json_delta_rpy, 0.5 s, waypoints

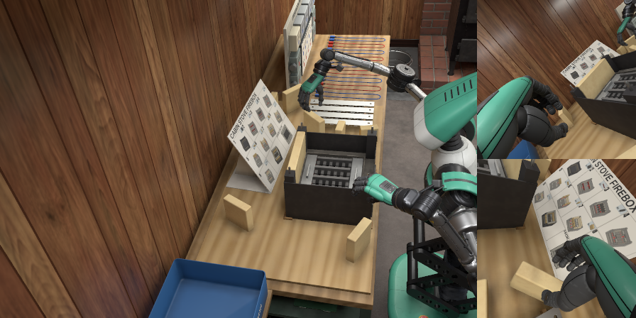R 610 -304 171, -10 9 -99, 70 72 0, 48, tips 15 15 125, 21 78 125, 4 78 125, -12 78 121, -27 81 109. L 362 362 316, 48 -33 -81, -67 46 -58, 22, tips 15 -28 124, 20 -66 125, 4 -66 125, -13 -66 122, -27 -68 109. Base. Camera 350 1455 1360, 26 -73 -63, -96 -25 -11

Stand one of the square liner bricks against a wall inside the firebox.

{"right": {"position": {"x": 2.5, "y": 1.0, "z": -1.6}, "grip": 0.49, "thumb": {"thumb_x": 0.2, "thumb_y": -0.1, "thumb_z": 0.0}, "index": {"index_x": 0.0, "index_y": 0.2, "index_z": 0.0}, "middle": {"middle_x": -0.5, "middle_y": 0.1, "middle_z": 0.0}, "ring": {"ring_x": 0.0, "ring_y": 0.1, "ring_z": 0.0}, "little": {"little_x": -0.1, "little_y": -0.3, "little_z": 0.0}}, "left": {"position": {"x": 0.0, "y": -0.1, "z": 0.0}, "thumb": {"thumb_x": -0.3, "thumb_y": 0.2, "thumb_z": -0.4}, "index": {"index_x": -0.2, "index_y": 0.3, "index_z": 0.3}, "little": {"little_x": -0.1, "little_y": -0.1, "little_z": 0.0}}}
